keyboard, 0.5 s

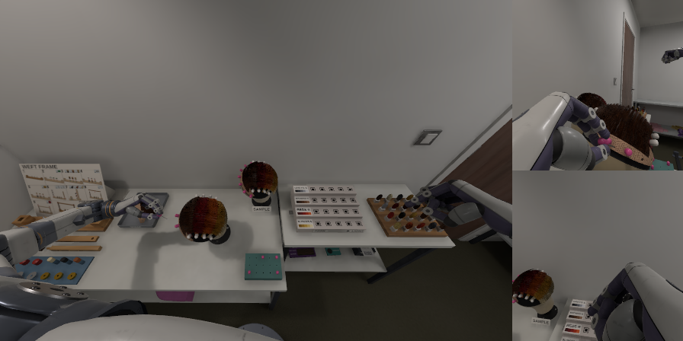R 367 336 231, -57 76 32, 18 -26 95, 0, tips 21 44 81, 18 48 125, 6 44 75, -10 40 66, -22 39 59. L -367 558 345, 83 50 -24, -53 59 -61, 3, tips 14 -36 125, 24 -54 125, 6 -53 126, -10 -43 56, -22 -42 51. Base. Head 13 44. Camera 857, 0 70 72, 100 0 0

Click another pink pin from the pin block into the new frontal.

L> d25 r1 w48 x3
